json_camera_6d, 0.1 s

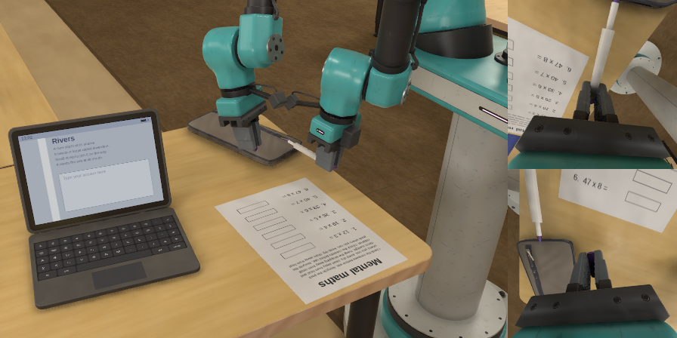R -9 -55 1168, 19 90 39, -52 43 -74, 11. L 146 -17 1146, -10 80 59, 68 -37 63, 11. Camera 1271, 2 -86 -52
{"right": {"position": [-0.009, -0.055, 1.168], "rotation": [0.830, 0.060, -0.554, -0.523, 0.426, -0.738], "gripper": 0.011}, "left": {"position": [0.146, -0.017, 1.146], "rotation": [-0.721, -0.465, 0.513, 0.685, -0.370, 0.628], "gripper": 0.011}}

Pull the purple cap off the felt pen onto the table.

{"right": {"position": [-0.016, -0.035, 1.166], "rotation": [0.826, 0.038, -0.563, -0.523, 0.425, -0.739], "gripper": 0.000}, "left": {"position": [0.152, -0.010, 1.155], "rotation": [-0.631, -0.458, 0.626, 0.774, -0.319, 0.547], "gripper": 0.000}}
